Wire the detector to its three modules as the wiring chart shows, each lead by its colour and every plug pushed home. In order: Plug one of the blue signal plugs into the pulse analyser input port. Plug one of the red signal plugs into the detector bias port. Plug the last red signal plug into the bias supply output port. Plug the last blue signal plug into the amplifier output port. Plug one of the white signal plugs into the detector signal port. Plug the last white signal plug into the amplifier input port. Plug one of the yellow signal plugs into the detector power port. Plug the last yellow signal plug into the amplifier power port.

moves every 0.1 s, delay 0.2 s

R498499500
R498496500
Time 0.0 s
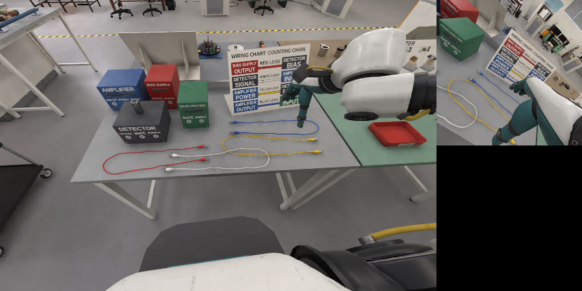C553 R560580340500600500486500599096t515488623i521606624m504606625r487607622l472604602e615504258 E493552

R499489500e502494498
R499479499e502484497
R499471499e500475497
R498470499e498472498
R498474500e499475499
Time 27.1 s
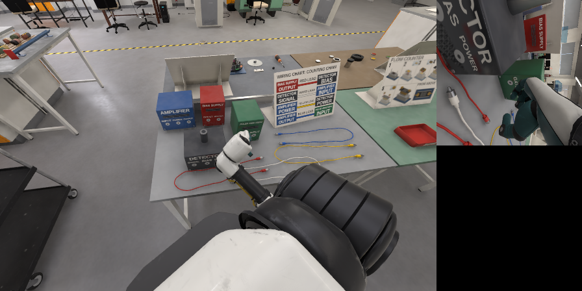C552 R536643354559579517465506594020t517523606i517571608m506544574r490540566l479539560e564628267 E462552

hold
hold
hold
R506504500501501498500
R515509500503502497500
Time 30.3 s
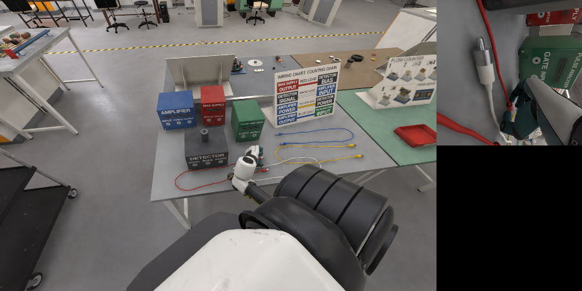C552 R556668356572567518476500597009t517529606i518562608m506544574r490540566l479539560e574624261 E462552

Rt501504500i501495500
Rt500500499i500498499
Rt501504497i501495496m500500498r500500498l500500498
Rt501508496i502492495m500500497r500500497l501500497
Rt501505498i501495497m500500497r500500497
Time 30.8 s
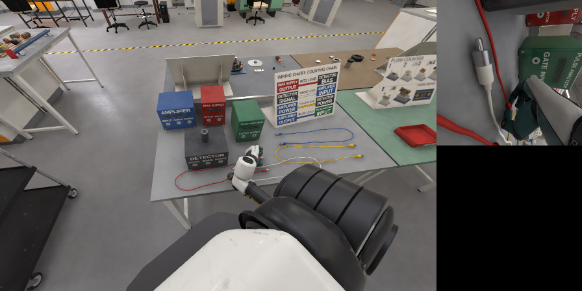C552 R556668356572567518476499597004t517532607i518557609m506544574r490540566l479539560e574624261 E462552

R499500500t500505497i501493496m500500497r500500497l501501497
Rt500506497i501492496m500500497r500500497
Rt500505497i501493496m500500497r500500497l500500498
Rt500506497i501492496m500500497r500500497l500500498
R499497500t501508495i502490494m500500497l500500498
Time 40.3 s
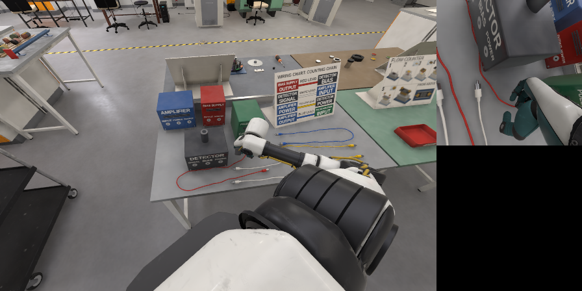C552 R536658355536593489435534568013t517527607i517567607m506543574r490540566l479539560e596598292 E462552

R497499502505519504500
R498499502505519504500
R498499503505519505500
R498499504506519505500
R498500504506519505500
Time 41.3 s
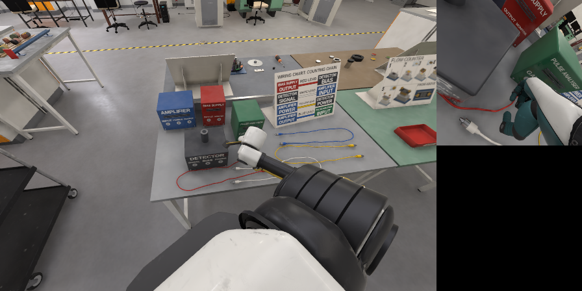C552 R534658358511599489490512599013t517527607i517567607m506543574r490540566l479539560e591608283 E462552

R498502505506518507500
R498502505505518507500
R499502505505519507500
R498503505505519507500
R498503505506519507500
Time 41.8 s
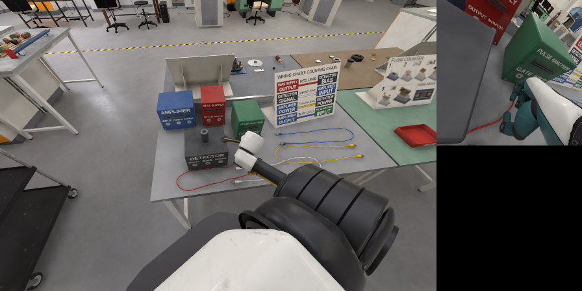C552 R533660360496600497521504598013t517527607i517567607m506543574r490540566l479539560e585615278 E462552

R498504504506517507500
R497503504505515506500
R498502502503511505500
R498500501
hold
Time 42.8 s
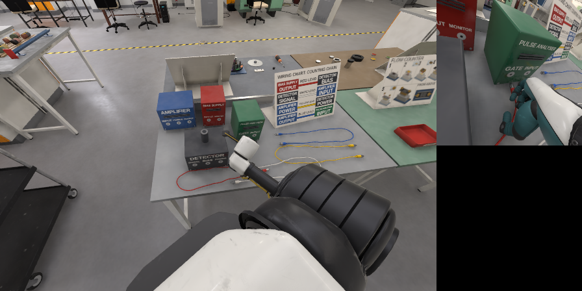C552 R532661364482598510553501585015t517526607i517568608m506543574r490540566l479539560e578621274 E462552

R498493500499495501500
hold
hold
hold
hold
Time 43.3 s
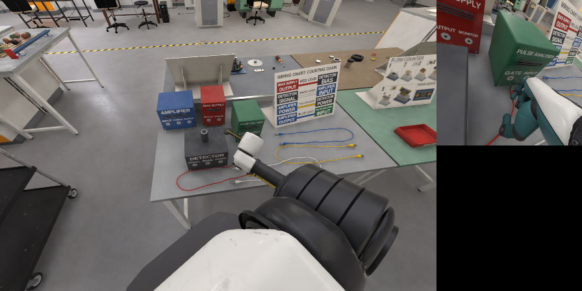C552 R532657363480598507546503589019t516523607i517571608m506543574r490540566l479539560e584615277 E462552

B496498500
B489495500
B480491500
B472487500
B466483500
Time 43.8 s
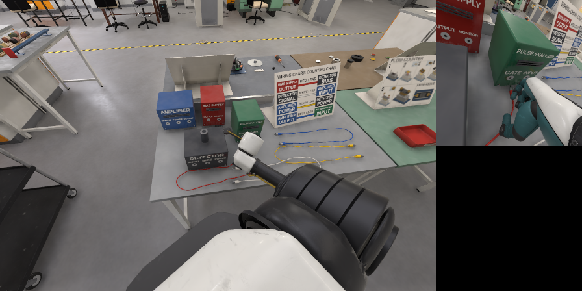C552 R533657363481598507546503589019t516523607i517571608m506543574r490540566l479539560e586615277 E462552

B461481500
B458479500
B456479500
B455478500
B457480500
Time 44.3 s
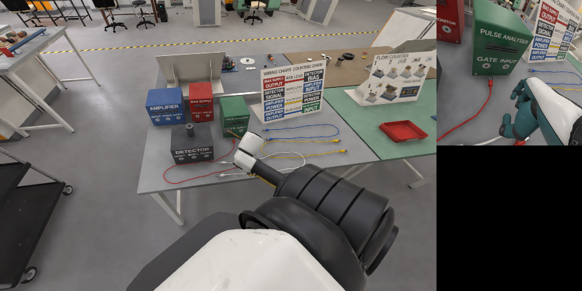C552 R532657363480598507546503589019t516523607i517571608m506543574r490540566l479539560e585615277 E462552

B461481500
B466483500
B472486500
B479490500
B487494500
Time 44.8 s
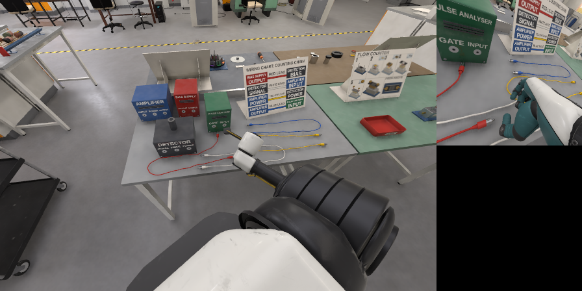C552 R531657363480598508546502589019t516523607i517571608m506543574r490540566l479539560e583616278 E462552

hold
hold
hold
hold
hold
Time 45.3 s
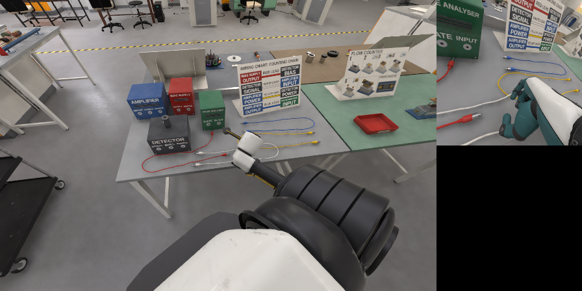C552 R531657363480598507546503589019t516523607i517571608m506543574r490540566l479539560e583616278 E462552

R501496503500495501500
R500494510499491502500
R501495526499485503500
R503499540499483503500
R506501551500481504500
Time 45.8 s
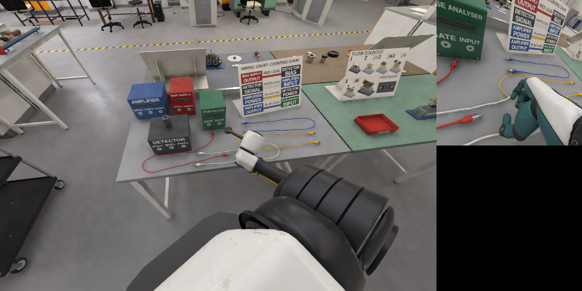C552 R532656365479598506540503592019t516523607i517571608m506543574r490540566l479539560e588612281 E462552

R509502554501482506500
R512501549502483507500
R515500542503484507500
R517498534504486507500
R518499528504488507500
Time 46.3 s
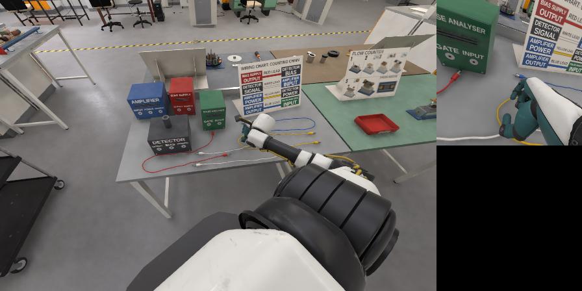C552 R535657387470596497511506599019t516523607i517571608m506543574r490540566l479539560e592599296 E462552

R517500521503490507500
R516504516503492506500
R512508511502494504500
R507512506502496503500
R502509502
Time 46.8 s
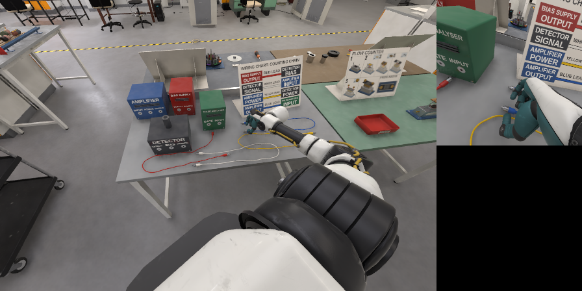C552 R543658400460592495490502600019t516523607i517571608m506543574r490540566l479539560e590594303 E462552

hold
hold
hold
hold
hold
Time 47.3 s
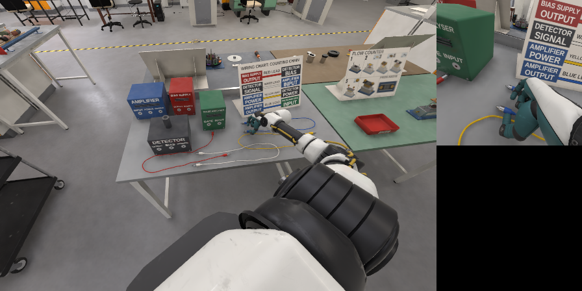C552 R545662402458591495487500599019t516523607i517571608m506543574r490540566l479539560e588597305 E462552

R499498497
hold
R500498498
hold
hold
hold
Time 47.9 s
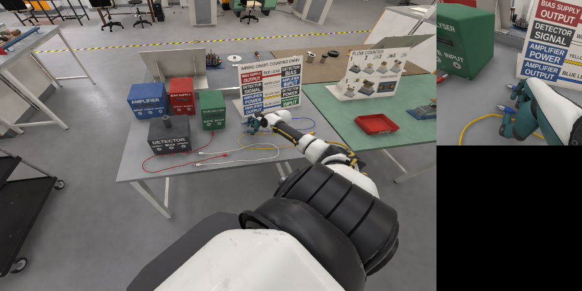C552 R545662402458591495487500599019t516523607i517571608m506543574r490540566l479539560e588596304 E462552

R499506500t501505500i501495500
R499513500500499500500
R498517499i501495500
R499513499i500495500
R499509498t500501500i500495500
R499503499t500502500i500495500
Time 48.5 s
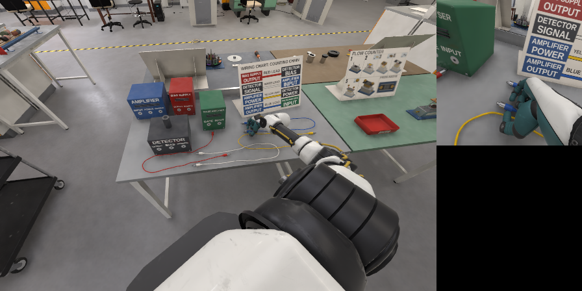C552 R545667402458590494486500599012t517528607i518565608m506543574r490540566l479539560e585599305 E462552

Rt500503500i501495500
R499501499t500504500i501495500
Rt500504500i501495500
Rt499504500i500495500
Rt499501500i500498499
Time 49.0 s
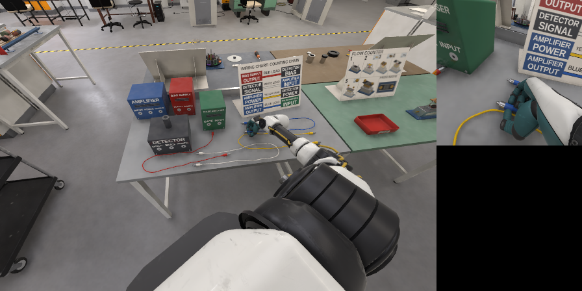C552 R545669402458591494486500599004t518531606i519558608m507543574r490540566l479539560e583601305 E462552

Rt500506498i501494496m500500498r500500498l500500498
Rt500509496i502491494m500500497r500500497
Rt500510496i502490495m500500497r500500497l501500497
Rm500500497r500500497
Rm500500497r500500497l501501497
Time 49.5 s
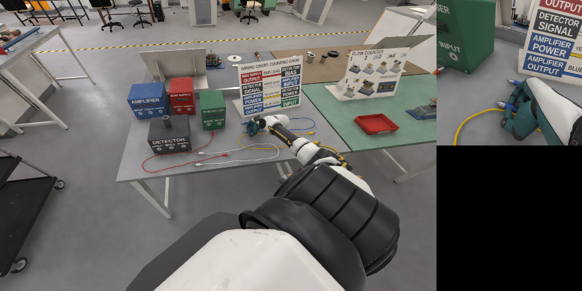C552 R545669402458590494486500599002t519533606i519556608m507544572r490540564l479539558e583601305 E462552

Rm500500497r500500497
hold
R498499499t500511494i502488493m500500497r500501497l500500498
R498491499499502500500t501515492i503485490m500500497l500500498
R496482500499503499500i503484490m500500497
R493476500498507499500m500501498r499501498l500501499
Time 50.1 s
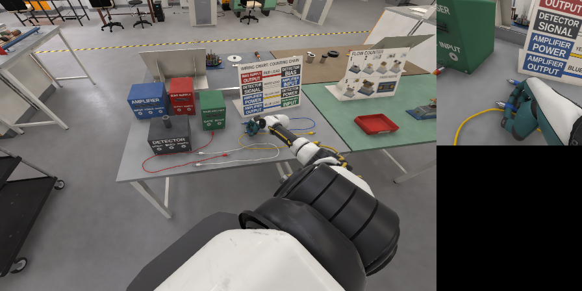C552 R545669402458591494486500599001t518534606i519556608m507544567r490541559l479540554e583601305 E462552

R489477500498510500500t501512494i503488493m500501498l500501499
R487483499497513500500t500507496i501492495l500501499
R485487499497515500500t500509495i502490494m500501499r500501499l500501499
R483490498496518500500t501507496i502492495
R482492497496519500500t501508496i502491495r500501499
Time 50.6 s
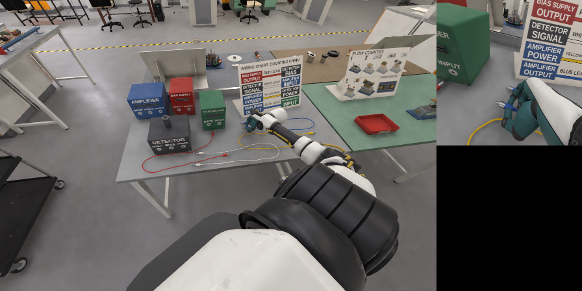C552 R542660402458591497499503600002t518534607i518556608m507545563r490542556l478541552e586599303 E462552

R482493496496520500500t501510495i502489494
R482493494496520501500t501511494i502488493
R482492493496520501500t501513493i503487492
R482493492497520501500t501514492i503485491
R483493491497521501500t501516491i503484490
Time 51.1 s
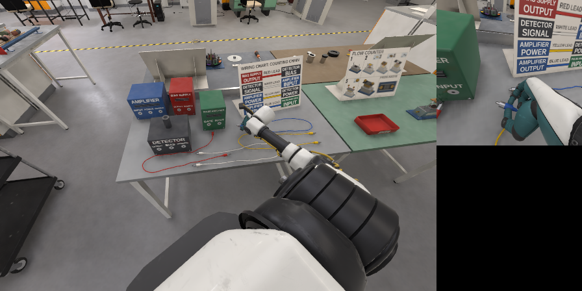C552 R534657401458591504531510595002t518534607i518556609m507545563r490543556l478542551e580607301 E462552

R483494490497521501500
R483494491498520501500
R482495491498520501500
R482496491498520502500
R482497490498520501500
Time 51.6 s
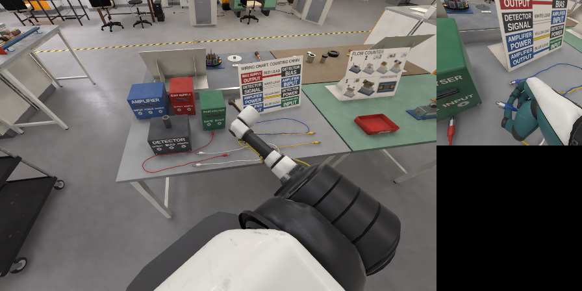C552 R526654398459590515561515578002t518534607i519556609m507545563r490543556l478542551e568616299 E462552

R482499489499520501500t502514492i503486491
R481500488499520501500t501512493i502488492
R481502487499520501500t501508496i502491495
R480503486499520501500t501507496i501492495
R480505486499520500500t501508495i500491494
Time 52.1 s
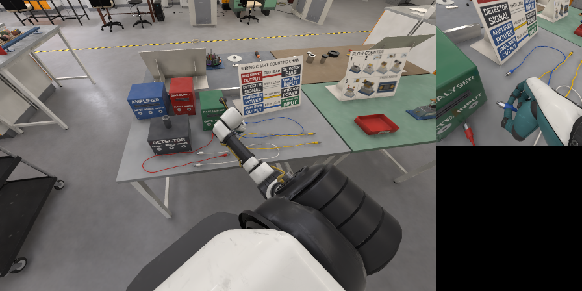C552 R518654393464590526584519552002t518534607i519556609m507545563r490543556l478542551e550623296 E462552

R480505488500520500500t501507496i501492495
R482505495500518501500
R485504502500515501500
R491501505500509500500
hold
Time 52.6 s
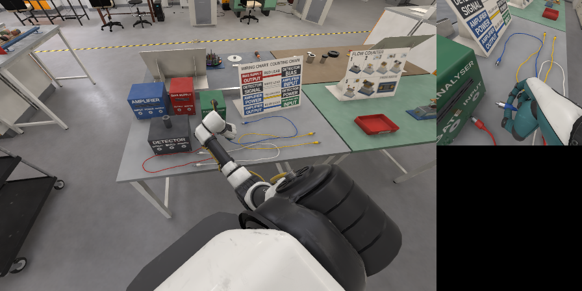C552 R509656388473589536596520521002t518534607i520556609m507545563r490543556l478542551e531625294 E462552

hold
hold
hold
hold
R500499499
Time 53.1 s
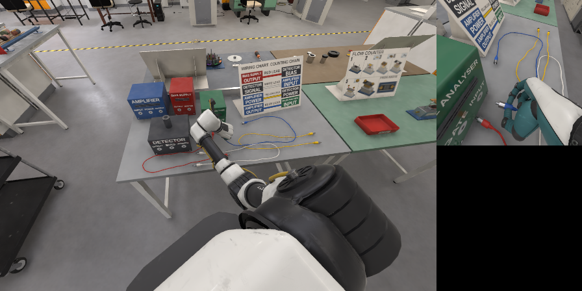C552 R507657390476589538597520513002t518534607i520556609m507545563r490543556l478542551e527624296 E462552

hold
R501499499
hold
hold
hold
R498498509495503500500t502508496i500491495
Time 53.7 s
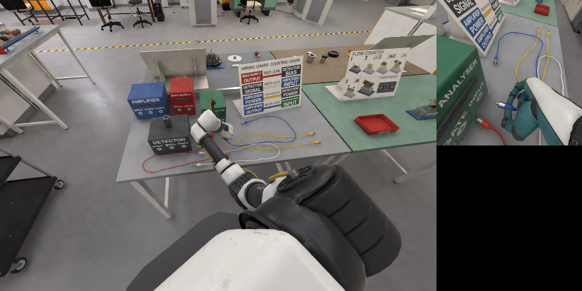C552 R507657390476589538597520513002t518534607i520556609m507545563r490543556l478542551e527624296 E462552

R497497518491505499500
R497495521492504499500t502509495i501490494
R498497515t502510495i502489494
R498498509
R499497506i499489493
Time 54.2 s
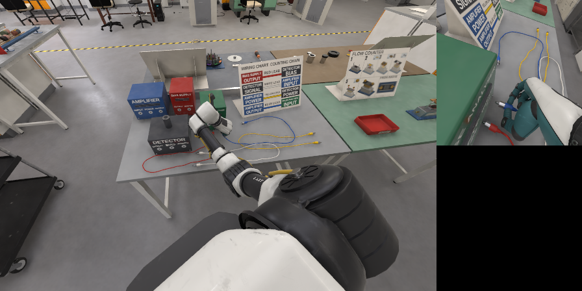C552 R507657396479593530598520507002t519533607i520556609m507545563r490543556l478542551e522618304 E462552

R499497504t501509495i497490493
R499498505t502509495
R498498505i502492495
R498497505t501510495i502491495
R498497505t502512494i502489493
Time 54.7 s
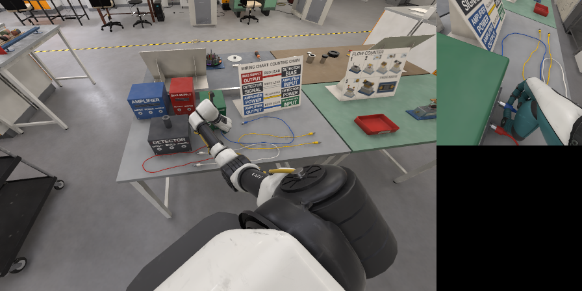C552 R506657399479593530598520507002t519533607i518556609m507545563r490543556l478542551e520615308 E462552

Rt502513493i502487492
R498497504t503514492i502485490
R497496504501500501500t503516491i502483488
R497496503t504517490i502481487
Ri503482487
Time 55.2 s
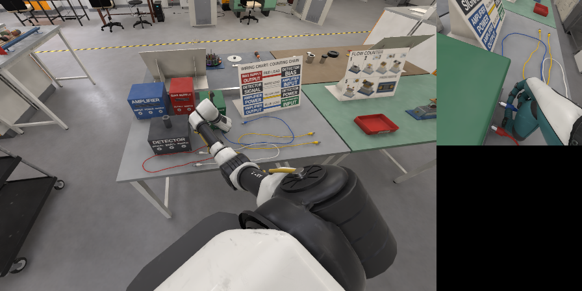C552 R506657400479593530598520506002t517534606i520556609m507545563r490543556l478542551e519615309 E462552

hold
Ri504482488
hold
hold
R499498501t505516491i504483489
R499498499
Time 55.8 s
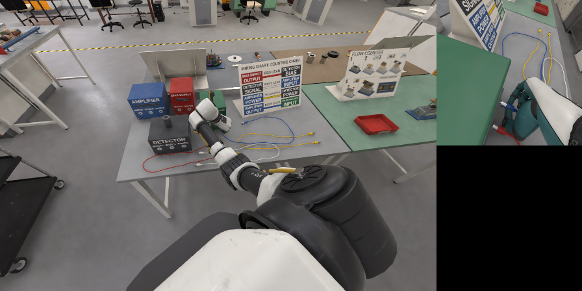C552 R506657400478593531598521506002t517534606i518556609m507545563r490543556l478542551e520615309 E462552

R499498497
R500498496
R500497493
R501498487t502513494i503487492
R502498481t502508496i502491495
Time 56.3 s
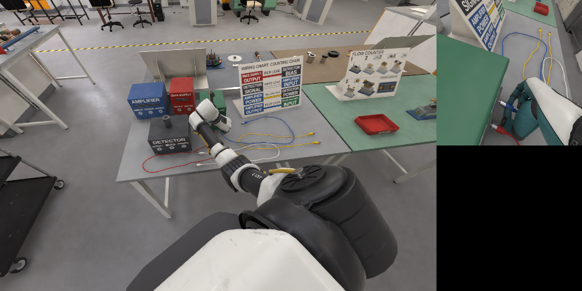C552 R506657399478593531598521507002t519534607i518556609m507545563r490543556l478542551e520615307 E462552

R502498483t501507496i501492495
hold
Ri502492495
hold
hold
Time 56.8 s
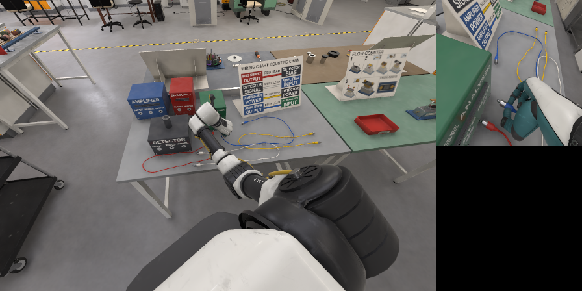C552 R507657393478593531598521507002t519534607i518556609m507545563r490543556l478542551e523619303 E462552

hold
hold
R500498501498496499500i501491495
R500498504496491499500i501491494
R500498507496488499500t501508496
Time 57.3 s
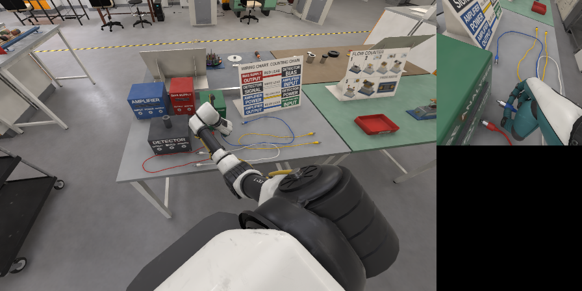C552 R507657393478593531598521507002t519534606i519556609m507545563r490543556l478542551e523619303 E462552

R500498507496488500500
R499498507
R499497509499497500500
R499498508
R499498506
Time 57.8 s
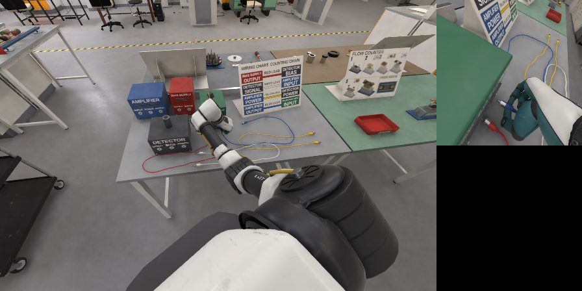C552 R506657397475594521596521521002t519534606i519556608m507545563r490543556l478542551e524617306 E462552

R498498505
R498497504
R499497503t502509496i502490494
Rt502510495i502488493
Rt502512494i503487492
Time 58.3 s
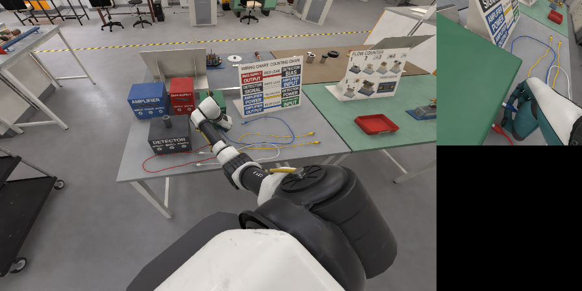C552 R506657400475595521596521521002t518534606i518556608m507545563r490543556l478542551e522615309 E462552

Rt503514493i502484490
Rt503516492i501482487
Rt504517490i504482487
hold
hold
